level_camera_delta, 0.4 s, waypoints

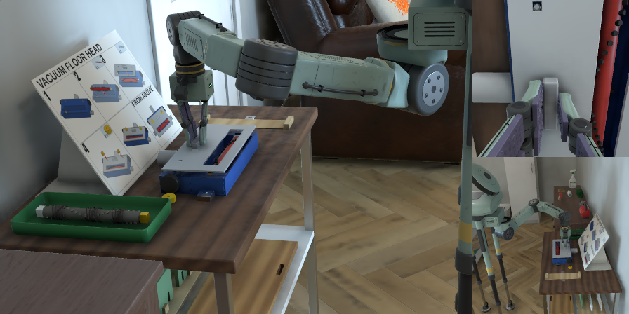R -135 619 1632, 0 100 0, 96 0 -27, 13. Base. Camera 696, -3 38 92, 100 8 0

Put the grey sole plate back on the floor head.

R500509500500500500487 B500500500
